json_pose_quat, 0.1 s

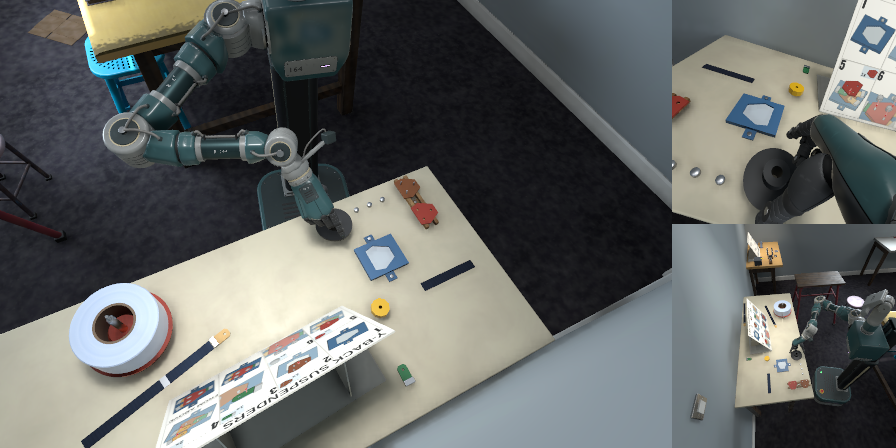R 452 7 70, -7 38 -92, 99 15 -2, 70, tips 15 -10 124, 16 105 124, 6 44 82, -10 40 66, -21 39 59. Base. Camera 969 -130 954, -48 14 -87, 21 98 4
{"arm": {"position": [0.452, 0.007, 0.070], "rotation": [0.153, -0.642, -0.741, -0.122], "gripper": 0.070, "thumb": [0.015, -0.010, 0.124], "index": [0.016, 0.105, 0.124], "middle": [0.006, 0.044, 0.082], "ring": [-0.010, 0.040, 0.066], "little": [-0.021, 0.039, 0.059]}, "base": [0.000, 0.000, 0.000]}

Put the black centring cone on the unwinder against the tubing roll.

{"arm": {"gripper": 0.072, "thumb": [0.015, -0.012, 0.123], "index": [0.015, 0.106, 0.124], "middle": [0.006, 0.044, 0.075], "ring": [-0.010, 0.040, 0.065]}, "base": [0.000, 0.000, -0.001]}
